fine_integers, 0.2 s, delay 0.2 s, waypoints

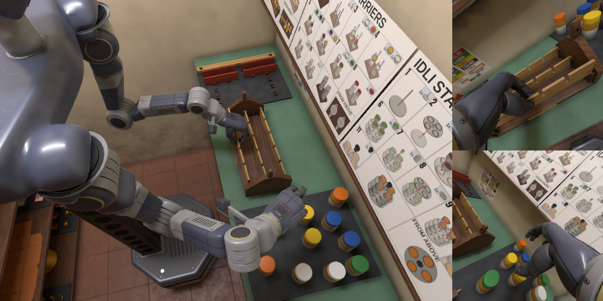R 479 -265 242, 32 20 -93, 80 48 37, 71, tips 15 4 125, 23 90 126, 6 90 125, -10 40 66, -21 39 60. L 423 64 97, 0 -16 -99, -100 6 -1, 1, tips 15 -38 124, 24 -55 125, 6 -54 125, -10 -43 56, -22 -42 51. Base. Camera 308 -485 944, 6 52 -85, 97 -22 -6
47918,-26468,24212,14351,25394,4942,7092,1514,391,12477,2340,8992,12561,619,8973,12523,-988,3996,6578,-2114,3906,5955,42309,6435,9659,20726,-22057,1712,116,1514,-3790,12412,2359,-5450,12507,648,-5362,12501,-995,-4324,5567,-2183,-4156,5059,0,0,0

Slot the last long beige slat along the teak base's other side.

47874,-26426,24251,14349,25393,4939,7153,1527,306,12472,2344,8974,12563,644,9008,12523,-975,4036,6625,-2135,3910,5924,42309,6435,8659,20660,-22162,1725,0,1540,-5206,11884,2182,-4802,12290,527,-4527,12060,-1007,-4348,5554,-2069,-3975,5205,42,-50,5
